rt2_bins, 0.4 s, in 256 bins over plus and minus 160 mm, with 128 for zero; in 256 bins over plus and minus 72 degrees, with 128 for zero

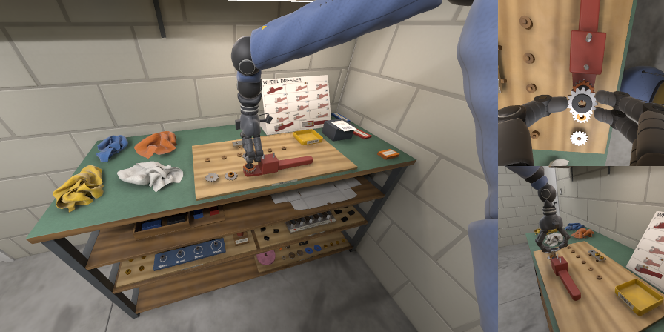R 755 -88 96, 1 0 -100, -99 -16 -1, 41, tips 0 -32 159, 15 31 161, -15 32 160. Camera 142 -14 510, 79 -9 -60, -12 -99 0

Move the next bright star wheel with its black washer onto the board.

0 160 147 135 128 128 128 211 128 128 128 128 128 128 128 128 128
